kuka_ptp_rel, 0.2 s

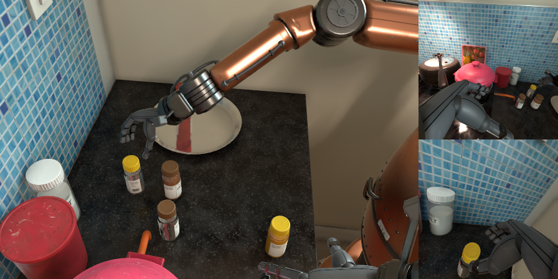R joints 2 77 25 53 -102 34 112, 752 -30 138, 31 39 -87, 83 -56 4, 57, tips 13 4 105, 18 74 105, 3 74 105, -10 75 102. L joints 36 3 0 131 86 32 -71, 421 292 305, 31 -71 -63, -88 -47 8, 81, tips 13 10 103, 18 -89 104, 3 -89 105, -11 -90 102. Torso joints 185. Camera 505 552 771, 9 -70 -71, -99 -13 0

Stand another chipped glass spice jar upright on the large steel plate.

R: PTP_REL {A1 -1.00, A2 3.66, A3 -0.20, A4 -4.53, A5 0.53, A6 -0.62, A7 -1.22}
R: GRIP(57.9)
L: PTP_REL {A1 -0.02, A2 -0.14, A3 0.02, A4 0.15, A5 0.08, A6 -0.03, A7 -0.08}
